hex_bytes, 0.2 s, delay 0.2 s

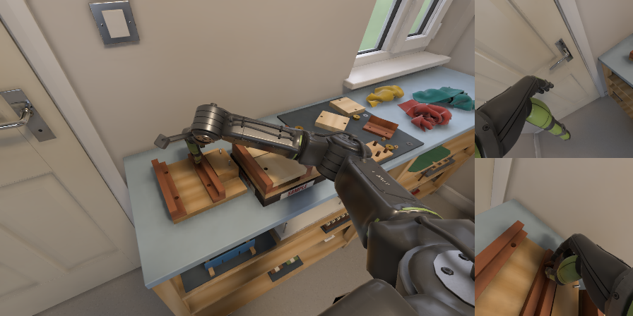R -128 447 481, -3 100 7, -48 -8 88, 8, tips 15 30 124, 15 64 125, 6 43 74, -10 40 66, -21 40 59. L -500 195 177, 1 100 0, 45 0 -89, 96, tips 15 12 123, 21 -106 124, 4 -106 125, -13 -107 122, -28 -104 102. Base. Camera 512, 0 69 73, 100 0 0

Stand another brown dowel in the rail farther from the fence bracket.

78A7E06F17FA811858E7A800800800800800800800800800800800800800800800800800800800800800000800800800800800800800800800800800800800800800800800800
